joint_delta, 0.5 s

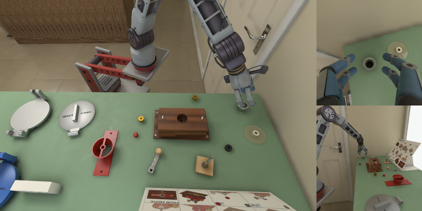R joints 23 24 104 41 27 26, 948 -182 90, 57 9 -81, 15 -99 0, 64, tips 19 -40 146, 18 40 146, -18 40 146, -18 -39 146. Torso joints 300. Camera 808 -699 593, -29 50 -81, 89 45 -4

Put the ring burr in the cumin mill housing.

R497511502525486476501t500500500i500500500m500500500r500500500
